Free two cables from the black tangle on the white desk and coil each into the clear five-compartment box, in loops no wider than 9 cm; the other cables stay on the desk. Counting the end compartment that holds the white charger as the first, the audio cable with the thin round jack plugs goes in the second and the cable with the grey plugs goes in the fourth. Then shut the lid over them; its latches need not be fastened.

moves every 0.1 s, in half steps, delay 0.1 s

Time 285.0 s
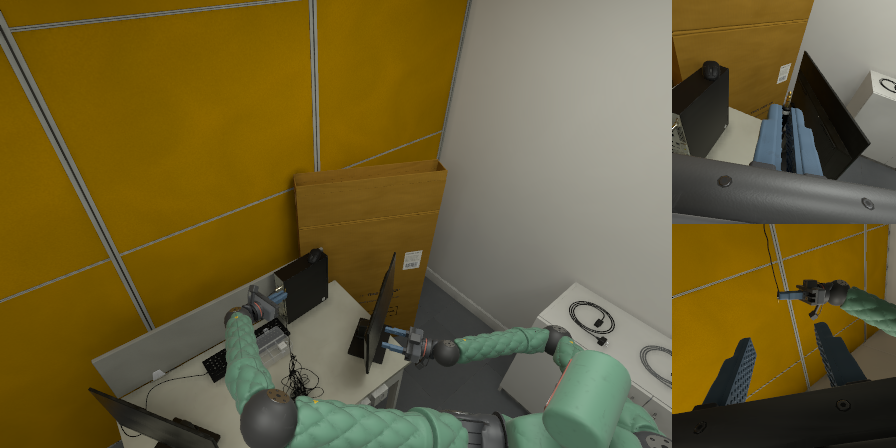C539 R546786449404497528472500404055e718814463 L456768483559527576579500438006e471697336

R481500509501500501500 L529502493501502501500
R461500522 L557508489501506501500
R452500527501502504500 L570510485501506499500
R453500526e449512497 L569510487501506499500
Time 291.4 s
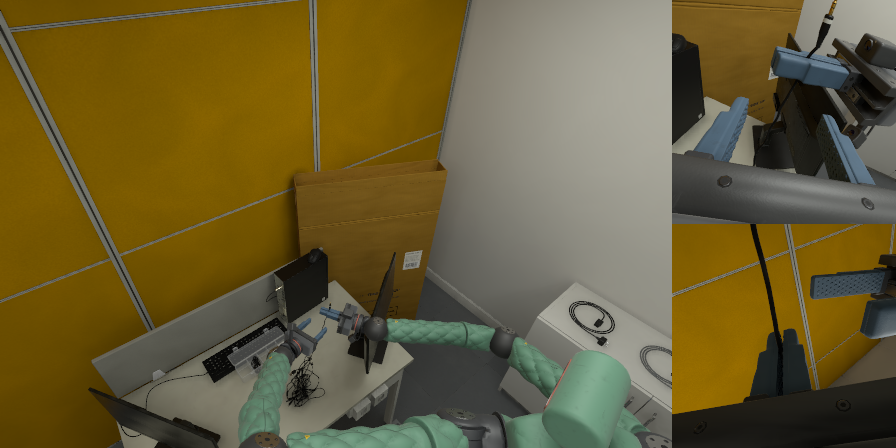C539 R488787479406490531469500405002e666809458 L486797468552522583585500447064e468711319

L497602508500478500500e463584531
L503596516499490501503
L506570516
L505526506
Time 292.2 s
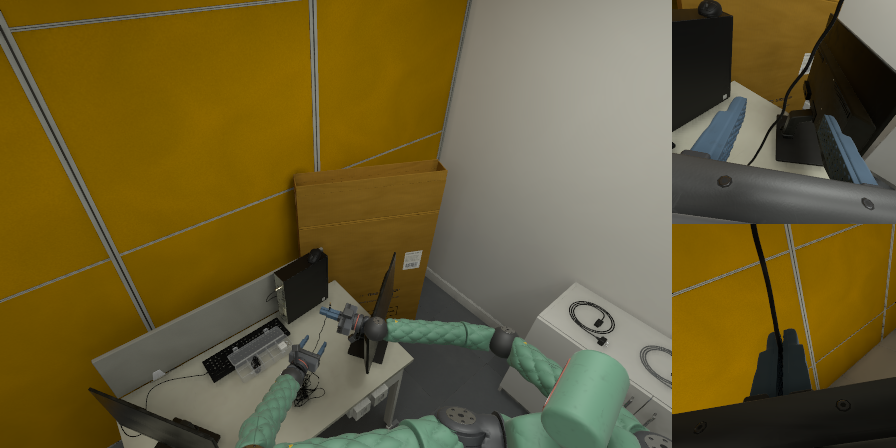C539 R489787479406489531469500405002e666809458 L485824471539521590592500461067e459732322

hold
hold
hold
hold
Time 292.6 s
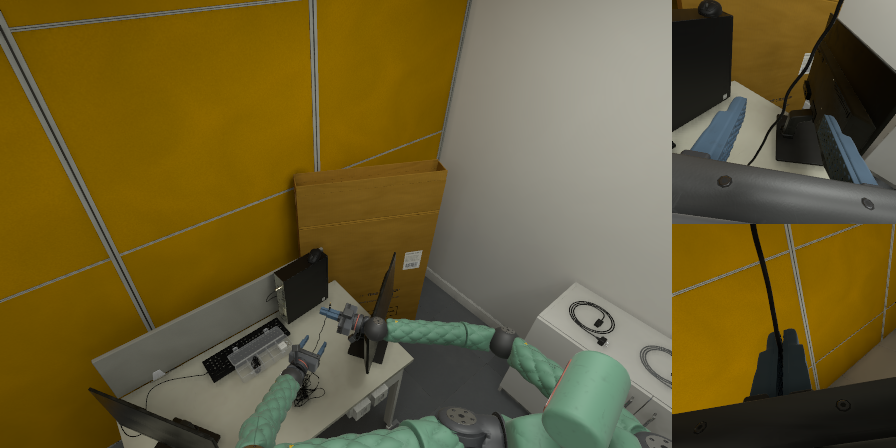C539 R488787479406490531469500405002e666810458 L484824471539521590592500461067e459732323

hold
L512500522
L523506547
L527510557
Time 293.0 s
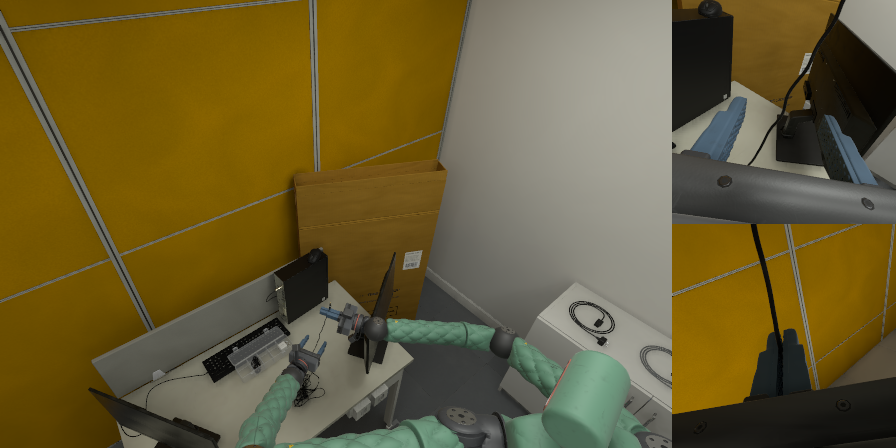C539 R489786479406489531469500405002e666809458 L486824475539521590592500461067e458735326

R501498499 L522508548500498500481
L518504532
L512500513501500501461
L507496505
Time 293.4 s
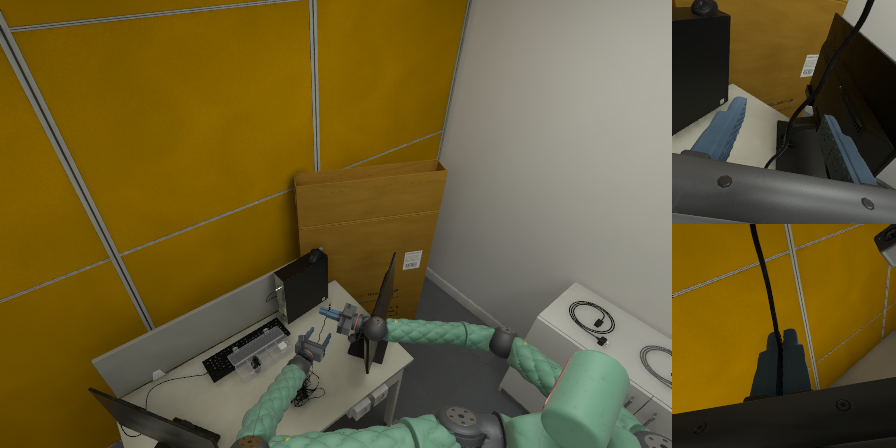C539 R488787479406490531469500405002e666810458 L489827484538521590592499461066e456740331

R503494494
hold
L501496499500500500481
hold
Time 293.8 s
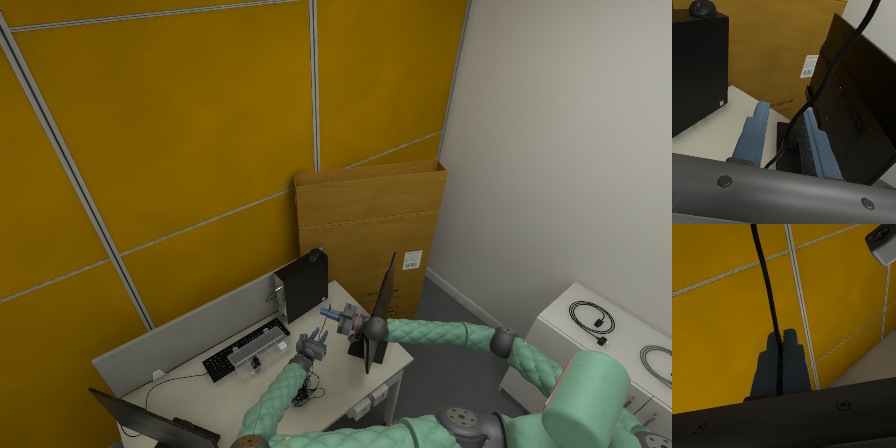C539 R489787479406490531469500405002e666809458 L490827484538521590592500461018e455741332

hold
R503496497
R503496497504500499500 L502500496
R504494496521502497500 L494524497500498500500
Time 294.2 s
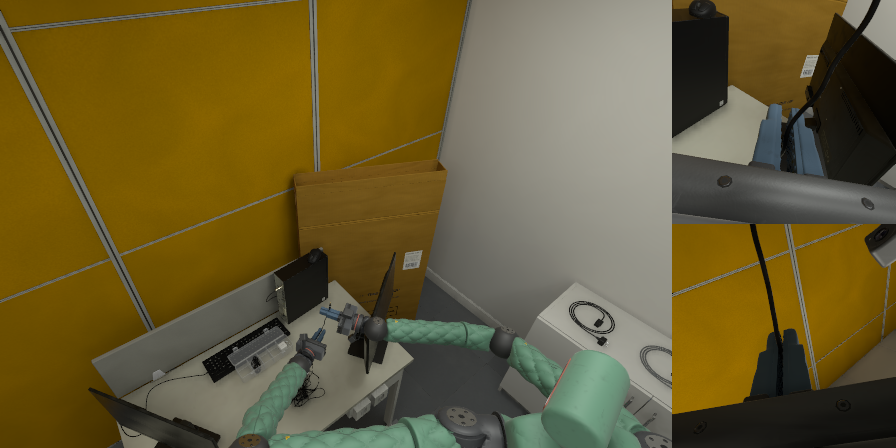C539 R488787479406490531469500405002e666809458 L490827485538521590592500461007e455741332

R506490495541506492500 L486548496500496500500
R503490494551508491500 L480562496500496500500
R503490494553508490500e489482502 L480562496500496500500
R504490496553508490500e489482502 L480560496
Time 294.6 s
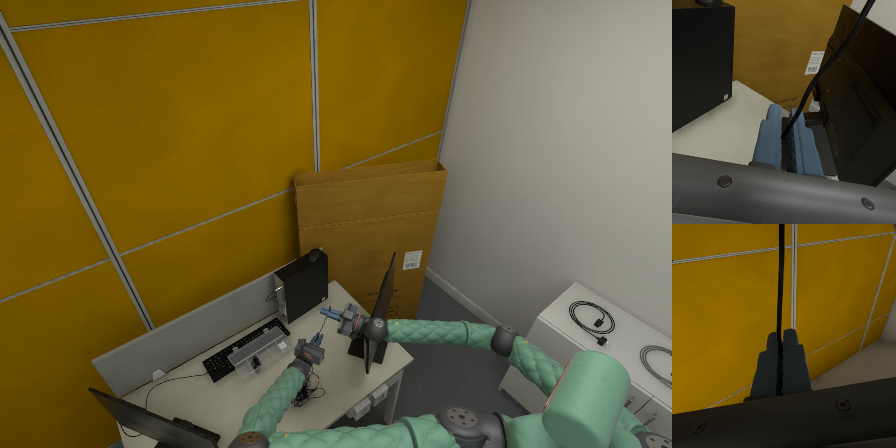C539 R489786479406486531466525409002e667808459 L487836484537521591593500463007e454745336

R506488495553508490500e489482502 L482558498500496500500
R506490495554510492500e487484501 L478556496
R506488495553510493500 L475552496500496500500
R506488495551510491500 L472542496500496500500
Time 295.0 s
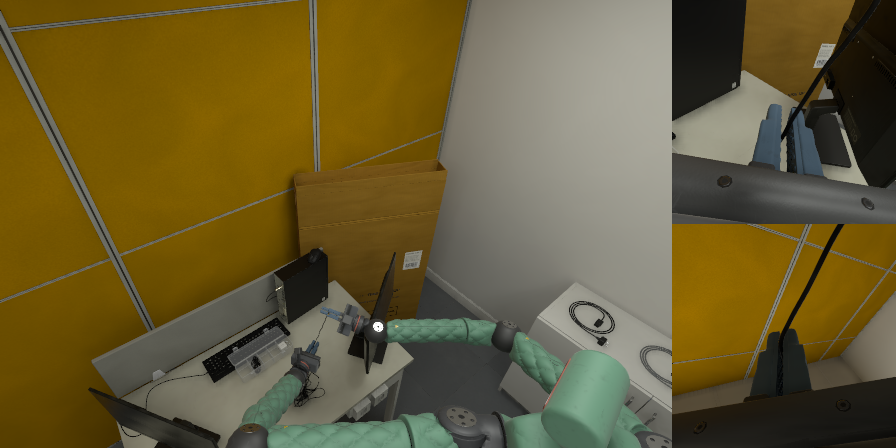C539 R489785478407481531464561429002e668803461 L482849484535520592594500465007e453750342

R506490495551512491500 L468534497499494501500e496526528
R506488495551514491500 L461528495499494501500
R505488493551514491500e481466503 L459522496500496500500
R505488493551514491500e481460503 L459522496500496500500
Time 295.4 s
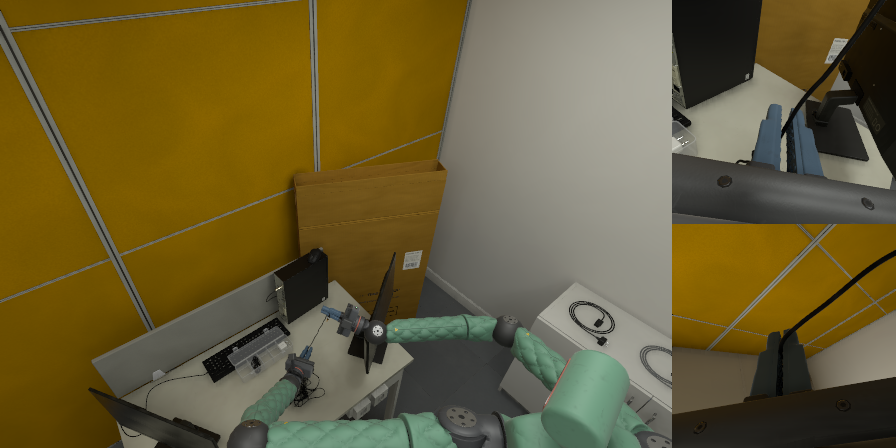C539 R490783478408475530464585461002e668797463 L474858484531521593595500468007e452753346

R506490495551514491500e481458503 L460522498499494501500
R506488495551516491500 L459524496499494501500
R506488495550516493500 L458524495500494500500
R505488493549516491500e477460499 L459522496500496500500
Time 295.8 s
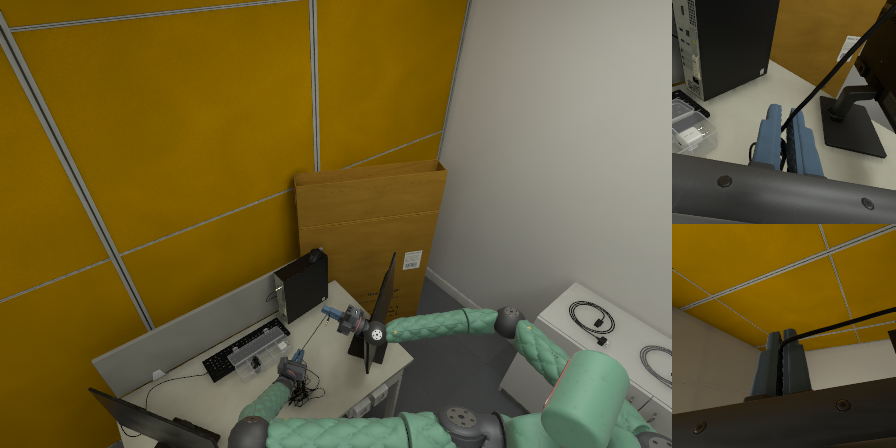C539 R491782478410469530469595504002e667785465 L464864484528522594596500472007e452755350

R505490493550518490500e473458497 L459522496499496501500
R505488493550518493500e472456496 L459522496499494501500
R506490495546518494500 L459522496500494500500
R504492496529512496500 L461522495500494500500
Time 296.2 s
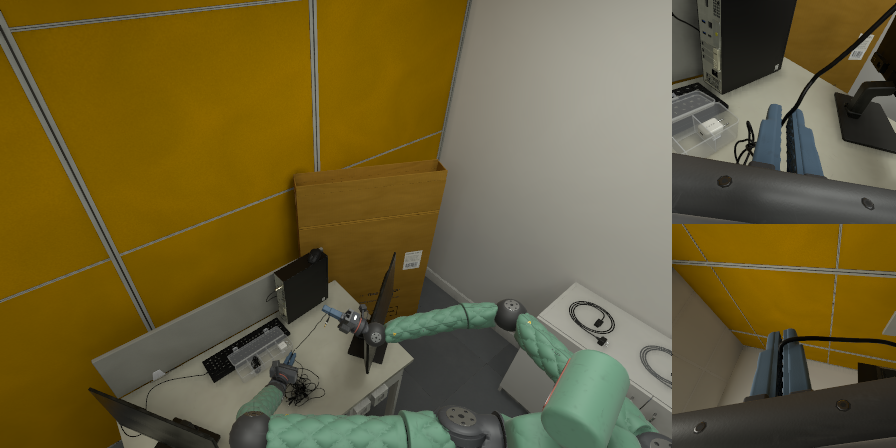C539 R491780477411464529478588542002e665774466 L455870484524522594597500475007e452757354

L462520497
L478512496
L494500497500498500500
hold
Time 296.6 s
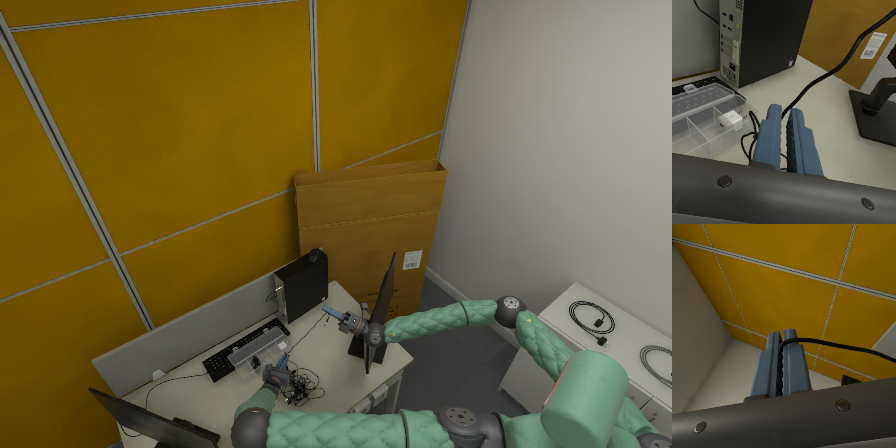C539 R491780477412462529481584550002e665773466 L448874483523522595597500477007e452759356

R503496494
hold
hold
hold
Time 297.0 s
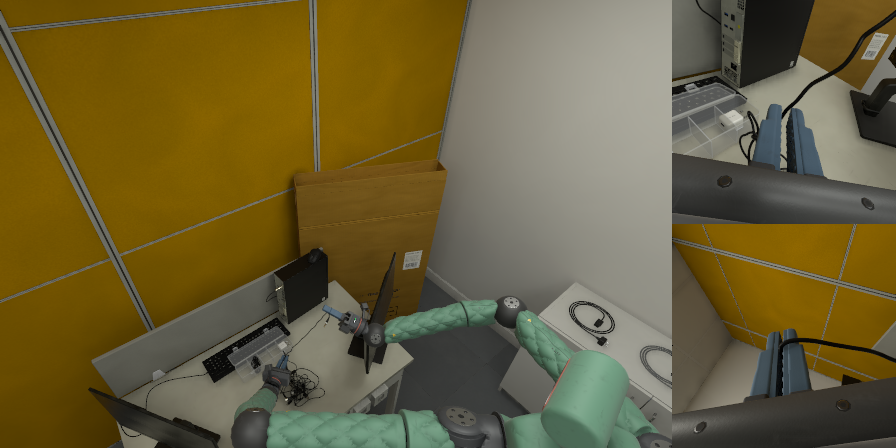C539 R491780477412462529480584550002e664773466 L448874483522522595597500478007e452759356

R503492497 L502496509503496500500
R504486496503498500500 L503496519506490500500
R506484497 L507496523507488499500
R506484497501500501500 L507496523507488499500
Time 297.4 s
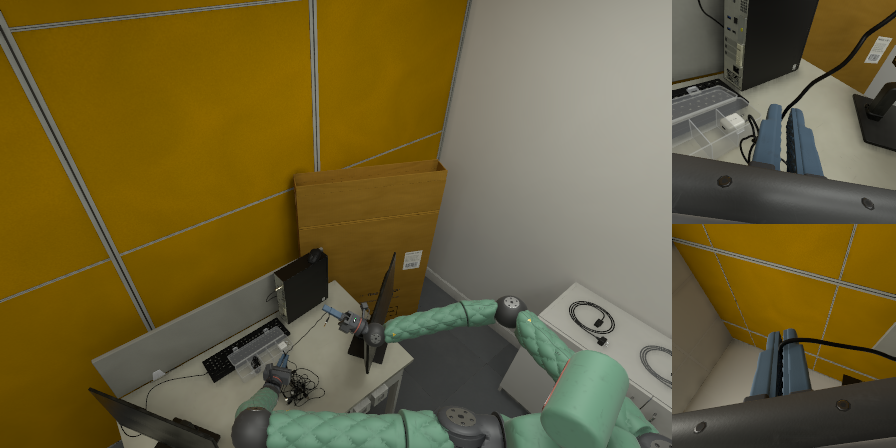C539 R491779477412462528480584550002e665773466 L448874486519520596598500481007e452760358

R506484495 L505494520508488500500
R505482493 L503494519508488500500
R506476495501500501500 L502496511509490498500
R506472495 L500500503507492499500
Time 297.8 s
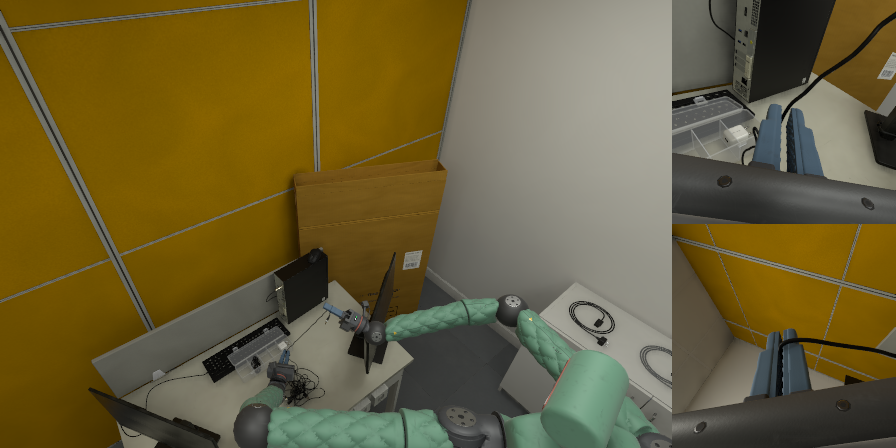C539 R492776477412462528480584551002e666771466 L449874491510514599600500490007e452763362

R506470495500500503500e485492495 L497500497508494500500
R507468493 L497500497508494500500e504520534
R507468493501500501500 L499500499508494500500
R506470495501500501500 L497502497508494500500
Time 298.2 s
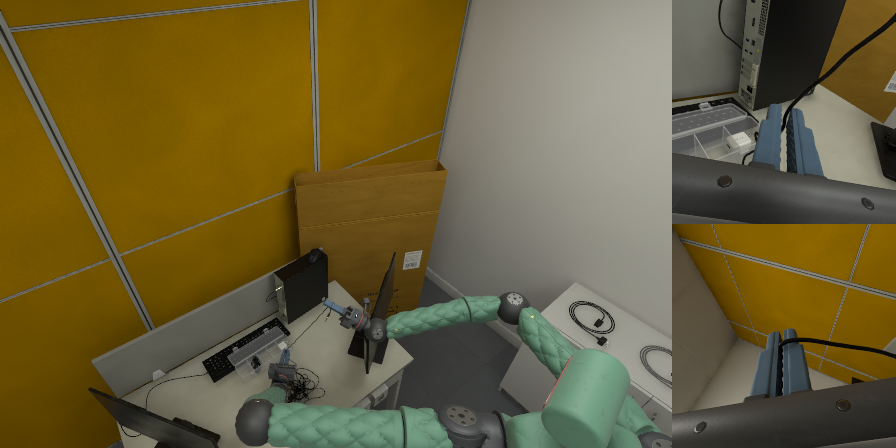C539 R493770476413461528479583551002e667768467 L448875491505508600600500495007e452765365

R506464495 L497498497507494499500
R507468493501500501500e492490497 L497500497507494499500
R507470493e492490497 L497500497508494500500
R509468495500500503500e487492498 L499500496508494500500
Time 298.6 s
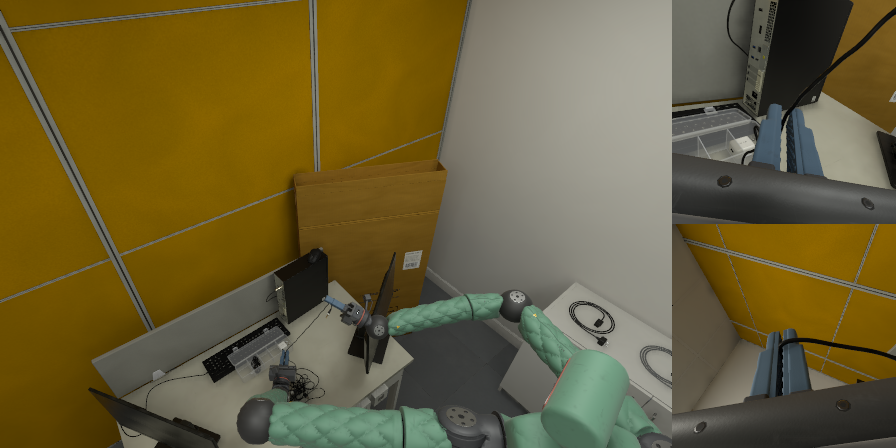C539 R494764476413459528478583552002e668765467 L447876491501502600600500499007e452767368

R507468496 L497500497508494500500
R507468496501500501500 L499498499508494500500
R506482495501500501500 L500500497
R504490496
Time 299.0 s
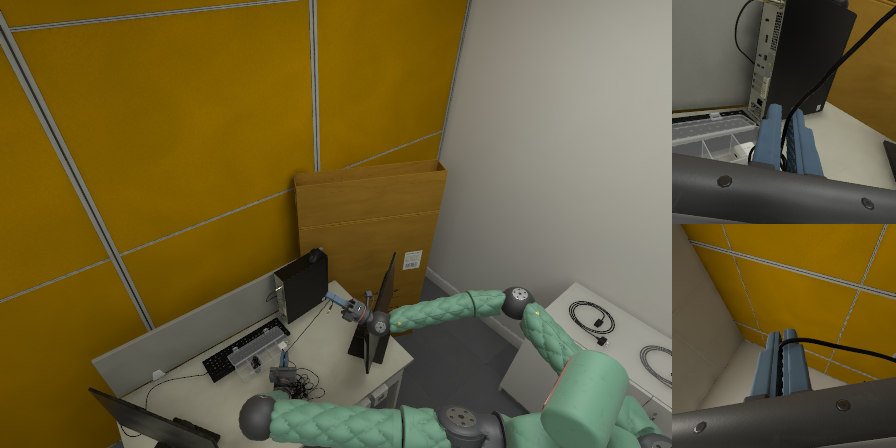C539 R495758476413458528477583551002e669762467 L447876491497496600600500503007e453768371

hold
hold
hold
hold
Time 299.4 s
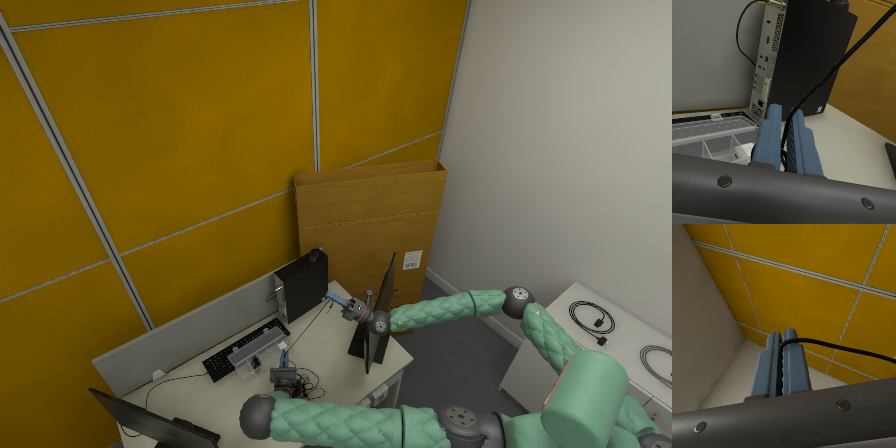C539 R495758476414458528477582551002e668762467 L446877491497496600600500503007e453768371

R504496496 L503494500
hold
hold
R504496496
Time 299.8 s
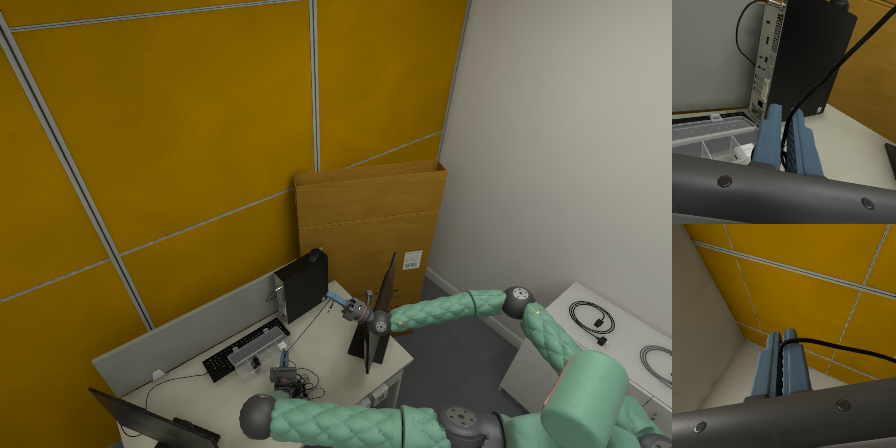C539 R495758476414458528477582551002e669762467 L447876491497496600600500503007e453768371

hold
hold
R503494497
R504484496501500501500
R506474495 L501498499501498499500
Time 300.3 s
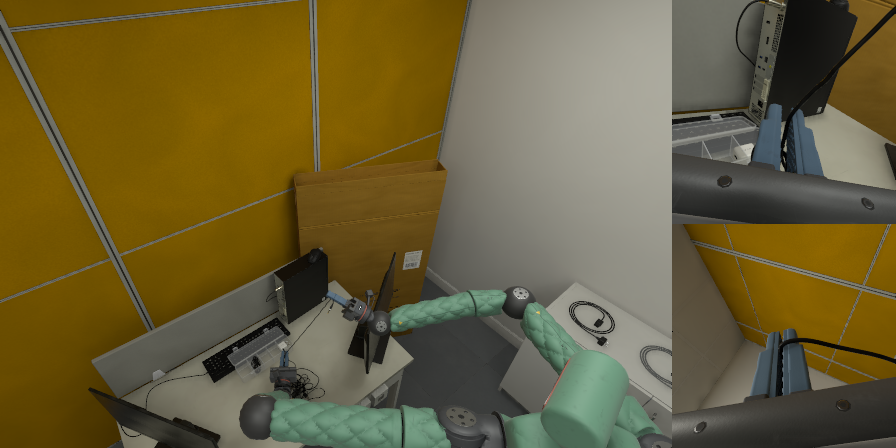C539 R495758476414458528477582551002e669762467 L447876491497496600600500503007e453768370

R507470493500500503500 L500498497503498500500
R509468495500500503500e489496497 L499498499503498500500
R509468495e486494496 L499498499503496500500
R507470493503500503500e485492495 L500500497503496500500
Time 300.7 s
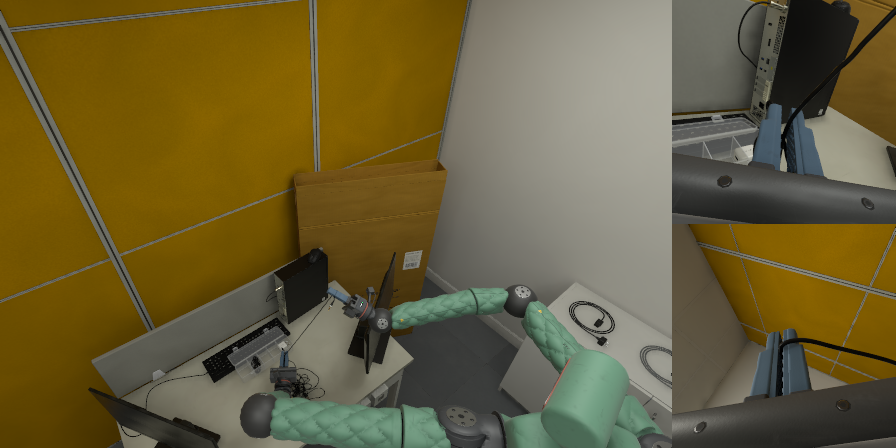C539 R496752475414457528475582552002e670760467 L446877492495495600600500505007e453769372

R506470495e486496496 L500500497503496500500e504518526
R506468495e486496496 L497498497503498500500
R509468495500500503500e489494497 L499496499504498502500
R509474495e486502496 L501502499
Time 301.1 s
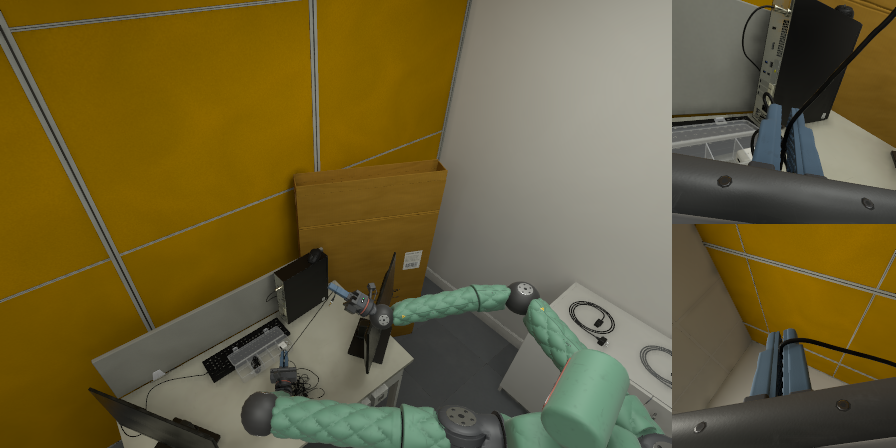C539 R497746475415455527474581552002e671756468 L446878491493492599600500507007e453770374

R506468495 L500498500503496500500
R507466493503500503500 L499496499503496500500
R507470493 L500500497503496500500
R509470495
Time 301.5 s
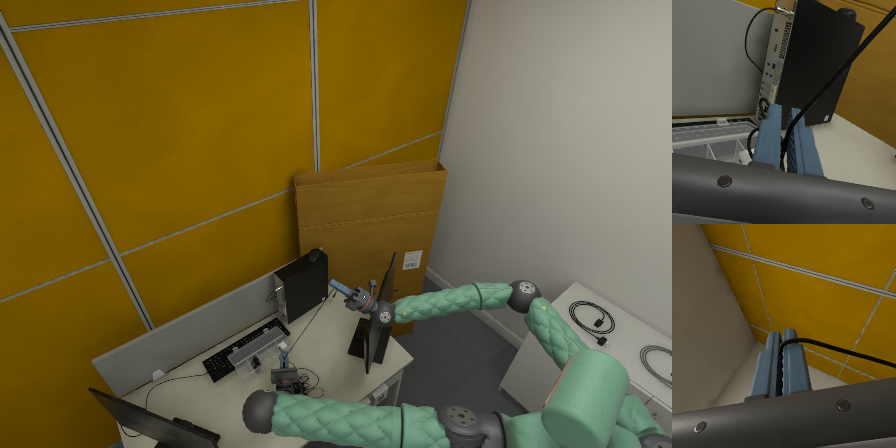C539 R498740474416454527473580553002e671754468 L445878492490490599600500510007e453771376

R509470495501500501500 L499498499503498500500
R509468495e489494497 L499498499503498500500
R509468495e489494497 L500500497503496500500
R509468495500502503500e485492495 L500500497503496500500
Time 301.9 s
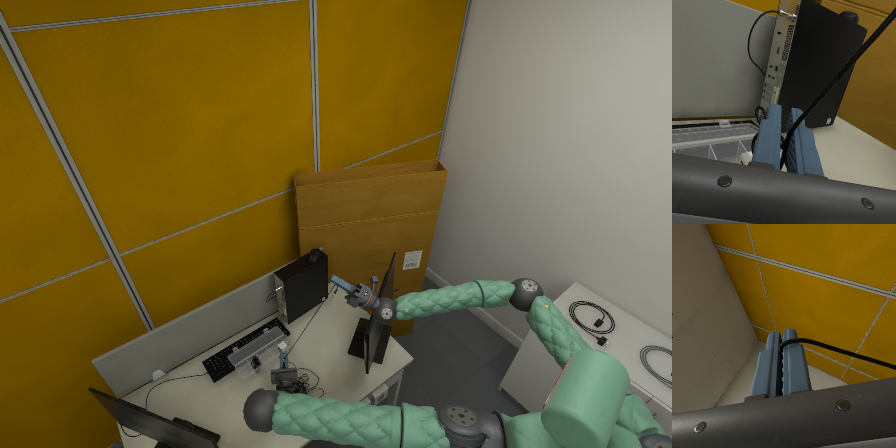C539 R499735474416453527472580553002e673751468 L445878492488489599599500512008e454772377

R507470493501502504500e485498495 L500500497504498502500
R506468495e485494495 L499498499504498502500
R507466496501500501500
R509466495501500501500
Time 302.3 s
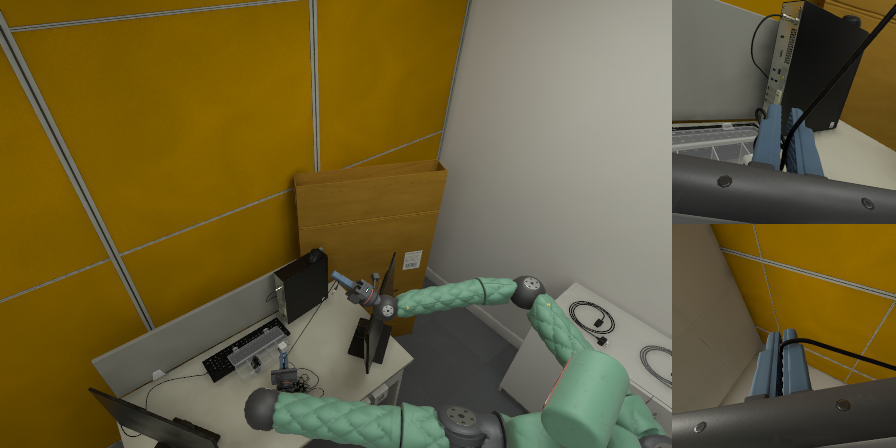C539 R500730474417451527471580553002e673749467 L445879492487486598599500513008e454773378

R510466493
R507464493503500503500
R507464493e485492495
R506466495
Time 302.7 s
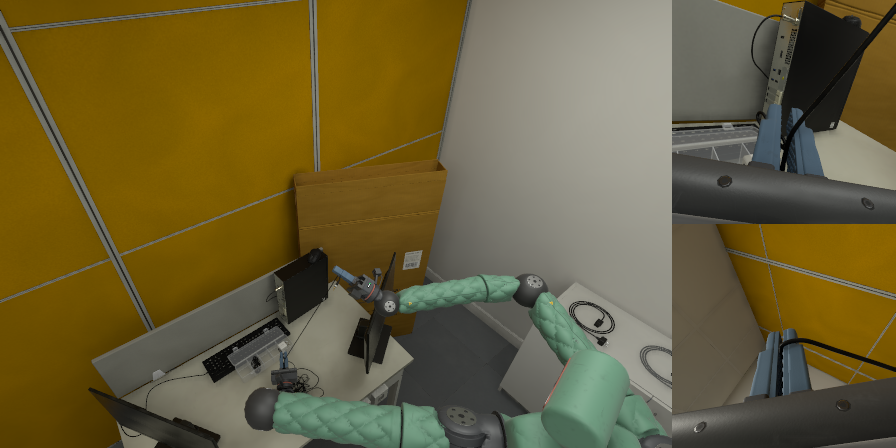C539 R501723473418450527470579554002e674745467 L445879492487486598599500513008e454773378

R509464495501500501500
R509466495
R507466493501500501500
R507464493 L500498497
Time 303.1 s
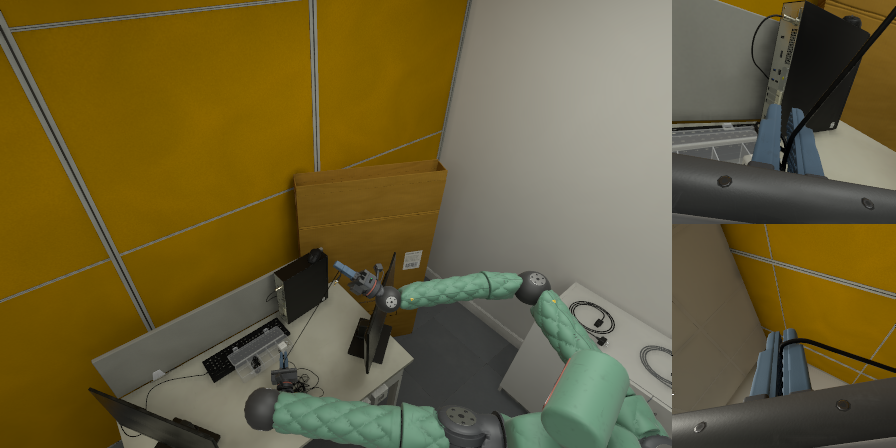C539 R502717473418450527469578554002e674743467 L445879492487486598599500513008e454773378

R509462495503500503500e488492495
R509462495e488492495
R509462495e488492495
R509462495500502503500e488494495
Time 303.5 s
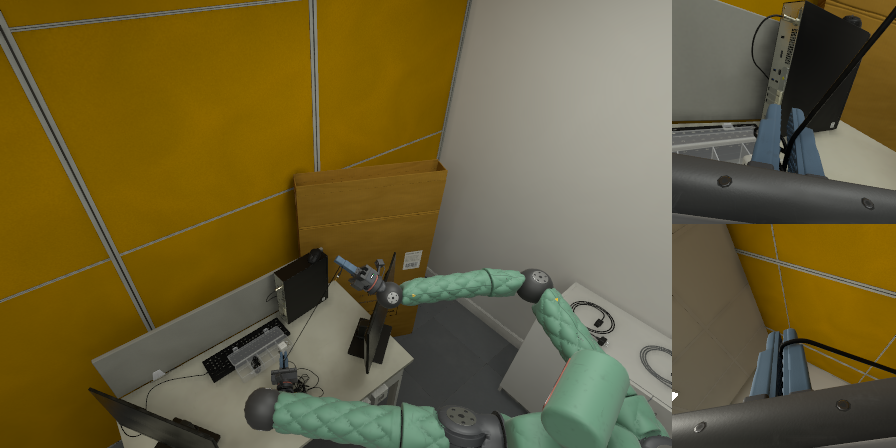C539 R503711472418448526468578554002e675738466 L445879492487486598599500514008e454773378

R510460493501502504500e488494495
R510462493e489498497
R507472496e489500497
Re486504496
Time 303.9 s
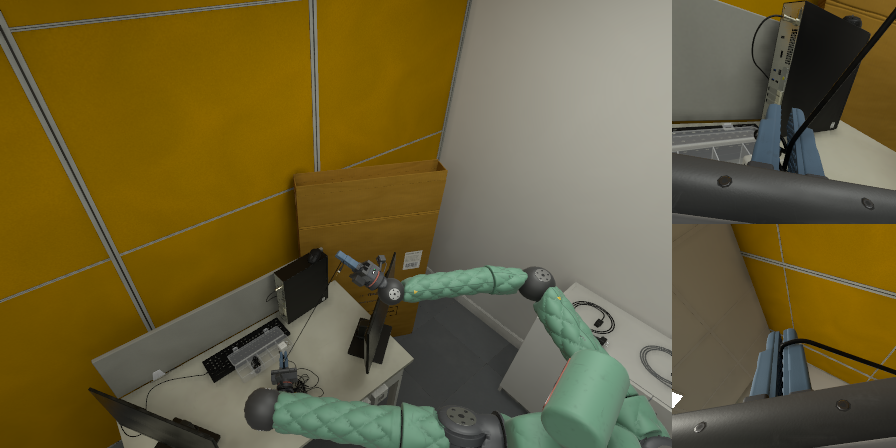C539 R504705472419447526467577554002e676736466 L445878492487487598599500514008e454773378

hold
hold
R506490497
R506486497
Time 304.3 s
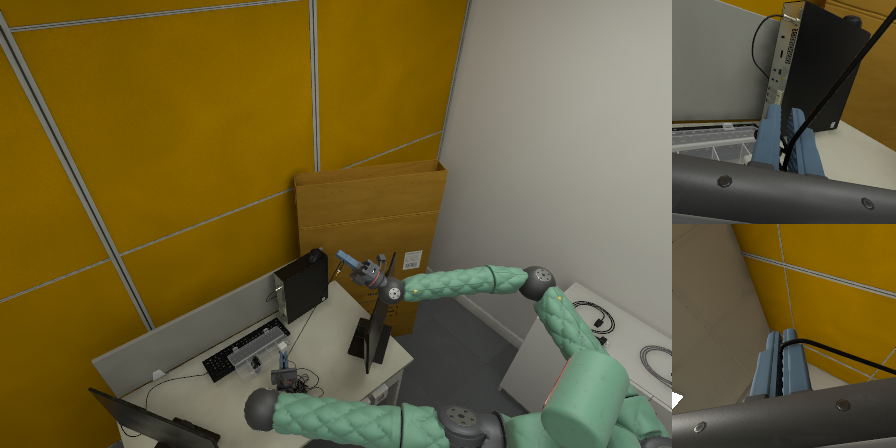C539 R504705472419447526467577554002e676736466 L444879492487487598599500514008e454773378

R507482496
R507480496
R507480496
R507480496
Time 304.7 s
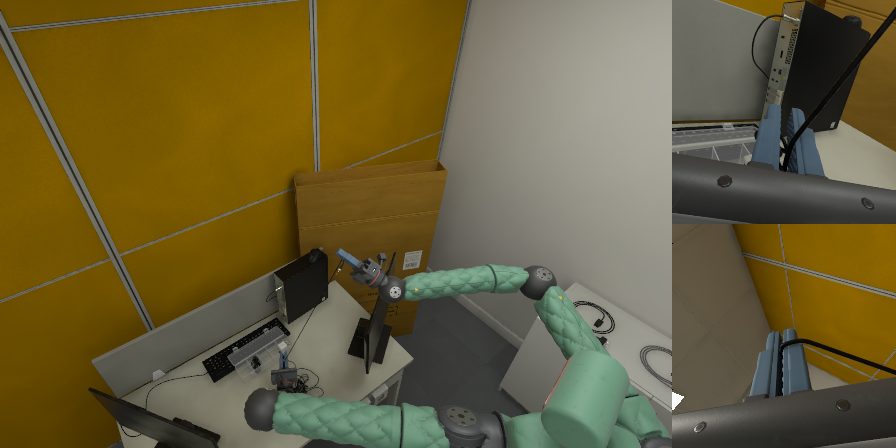C539 R504703472419447526467577554002e676734466 L445878492487487598599500514008e454773378

R507478496
R507480496503500503500
R509480498
R507480496
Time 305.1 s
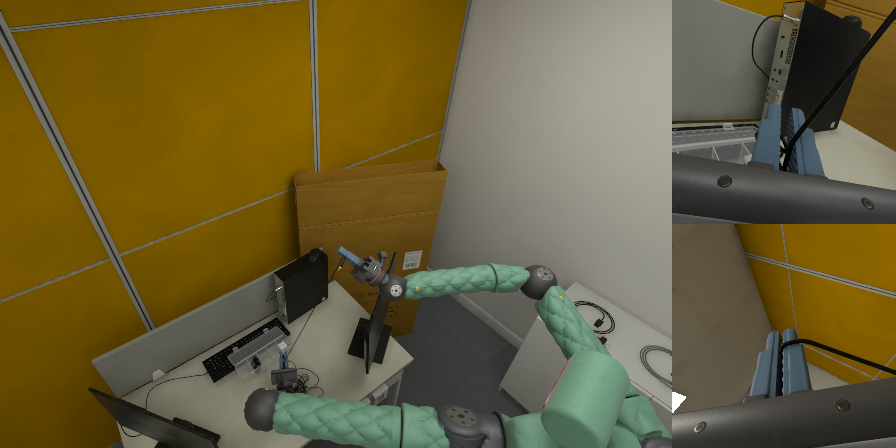C539 R505701472420446526466577554002e676734466 L444878492487487598599500514008e454773378

R507478496
R507478496e488494495
R507480496
R507478496
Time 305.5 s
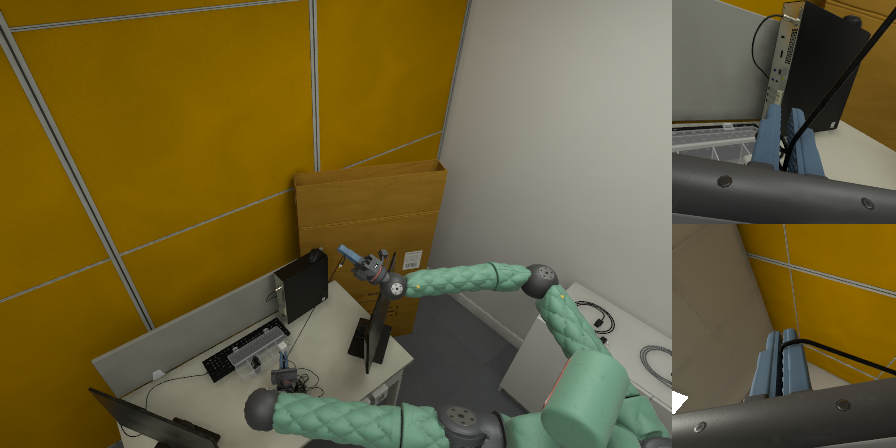C539 R505698471420446526466577554002e677732465 L445878492487487598599500514008e454773378

R507478496
R507480496
R507480496
R507480496
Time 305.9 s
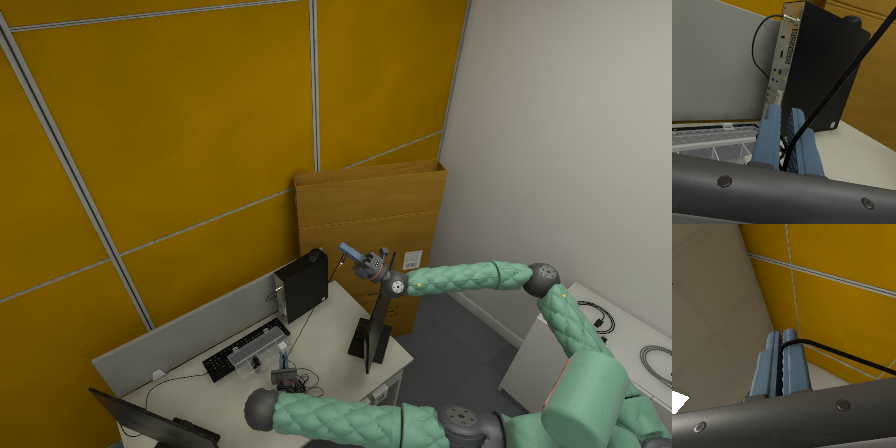C539 R506696471420446526466577554002e677731465 L444878492487487598599500514008e454773378

R507478496
R507480496
R507480496503500503500
R507480496
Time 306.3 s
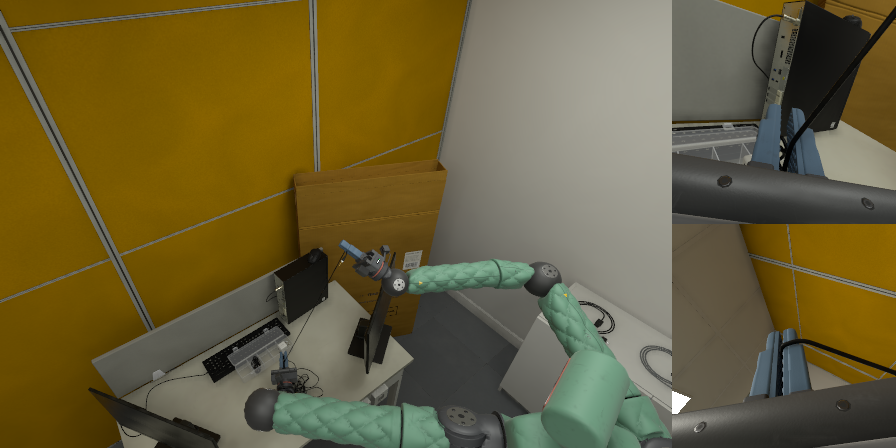C539 R506693471420446526465576554002e677730465 L444878492487487598599500514008e454773378

R506480495
R506478495
R506480495e485494495
R507480496
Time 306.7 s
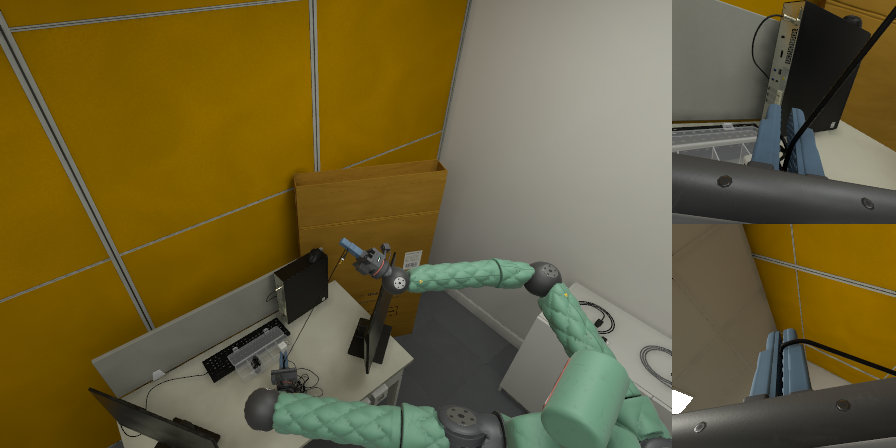C539 R507691471420445526465576554002e678728464 L444879492487487598599500514008e454773378

R507480496
R506482495
R506484495
hold
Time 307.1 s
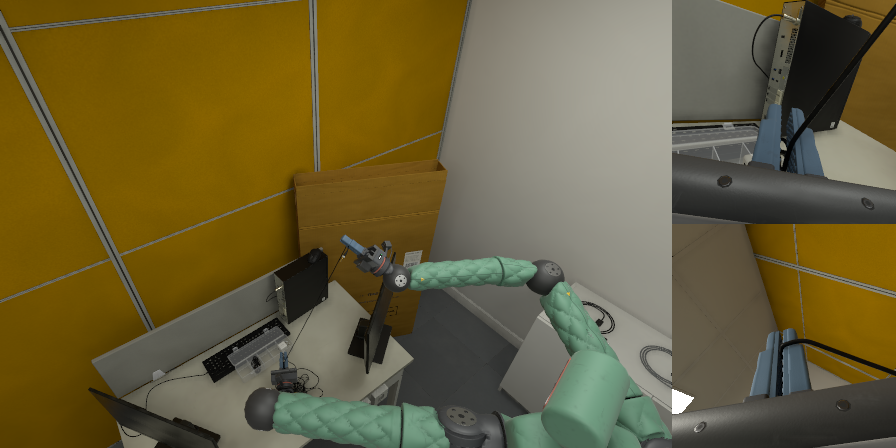C539 R507688471421445525465576555002e678726464 L444879492487486598599500514008e454773378

hold
L503494497
hold
hold
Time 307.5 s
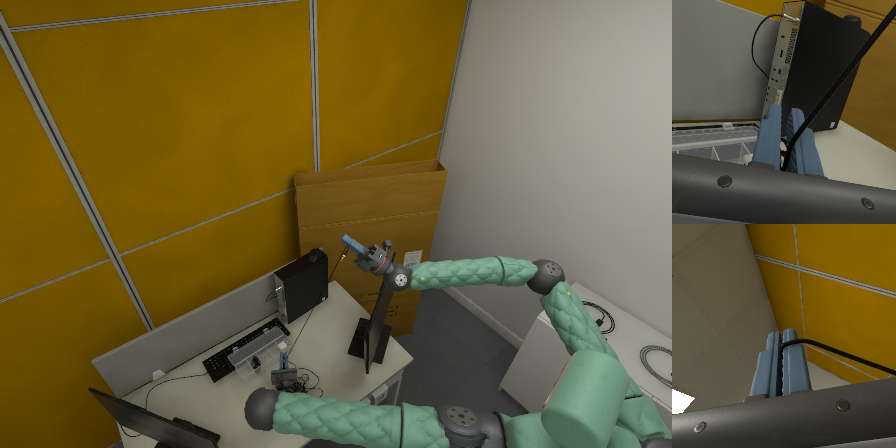C539 R508687471421445526465576555002e678726464 L445879492487486598599500514008e454773378

hold
hold
hold
R504494496
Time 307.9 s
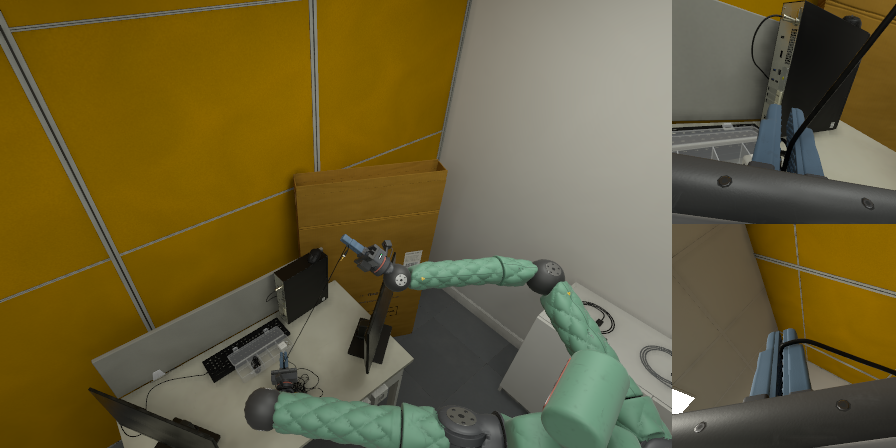C539 R508687471421445526465576555002e678726464 L445879492487486598599500513008e454773378

R504490496
R504488496501502501500
R506484495
R506484495 L500498497
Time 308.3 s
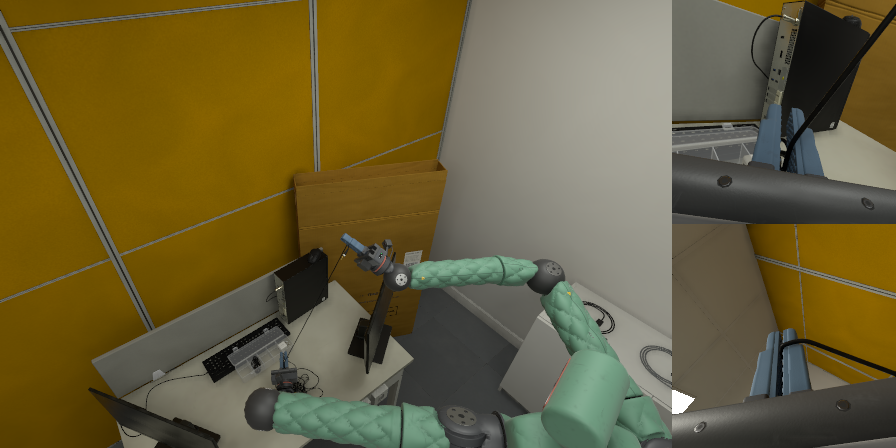C539 R508686471421444526465576555002e678725464 L445879492487486598599500513008e454773378

R506482495
R506482495
R506482495
R507484496
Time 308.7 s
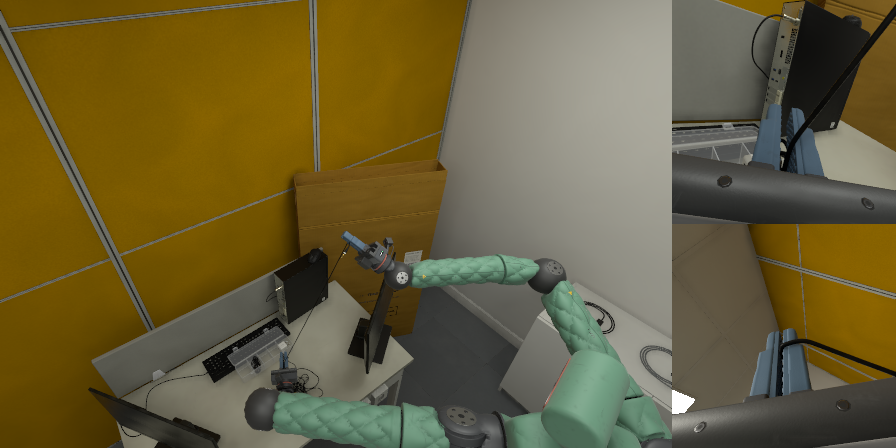C539 R508684471421444526465576555002e679724463 L445879492487486598599500513008e454773378

R507484496501500501500
R506482495
R506482495
R506482495
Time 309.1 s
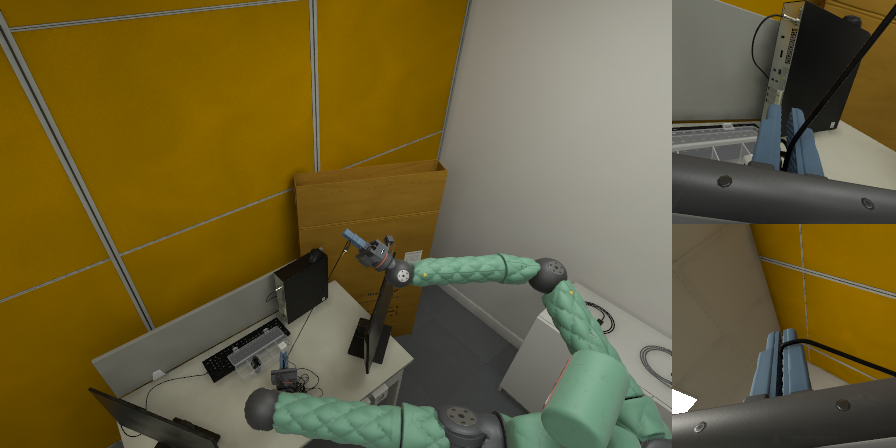C539 R509681471421444526465575555002e679723463 L445879492487487598599500514008e454773378

R506484495
R506484495e483502496
R506482495501500501500e483502496
R506482495
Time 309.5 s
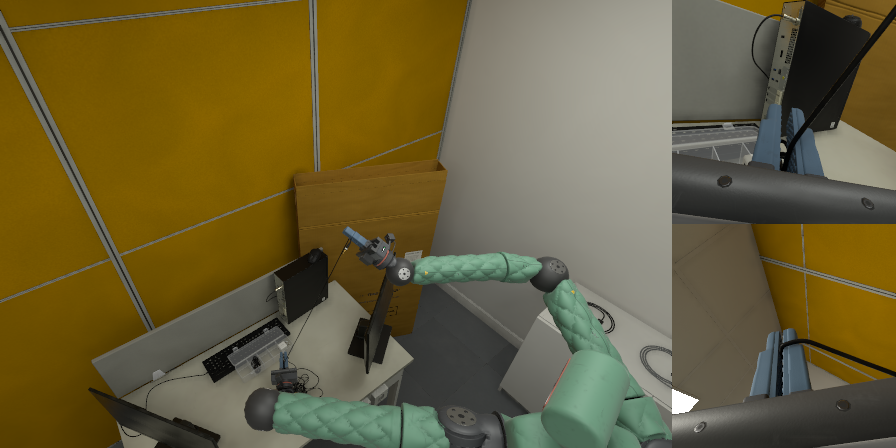C539 R509679470421444526464575555002e679721463 L445879492487486598599500513008e454773378

R506482495
R506484495
R506484495
R506484495
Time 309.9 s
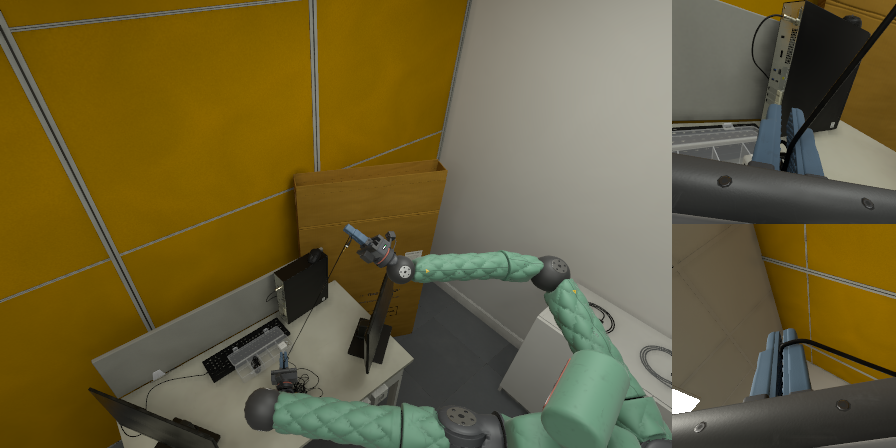C539 R510677470422443526464575555002e680720462 L445879492487487598599500514008e454773378

R506484495501500501500
R506484495
R504484496
R506482497
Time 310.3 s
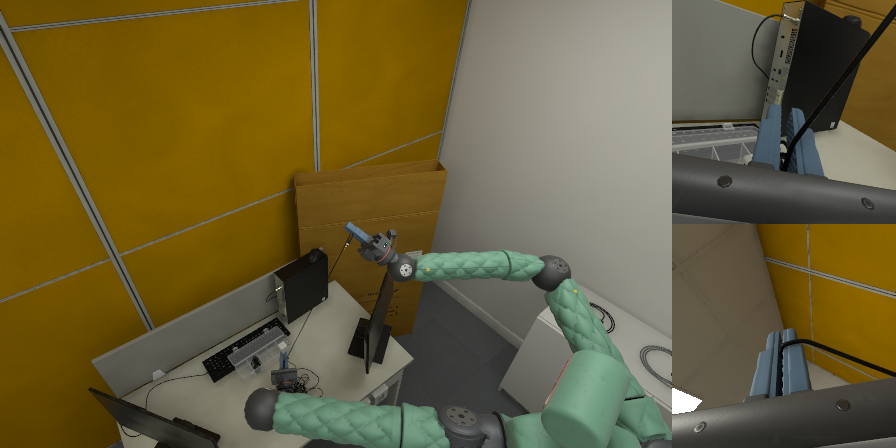C539 R510674470422443525464575556002e680719462 L445879492487487598599500514008e454773378

R506482495
R506484495
R506488495
hold
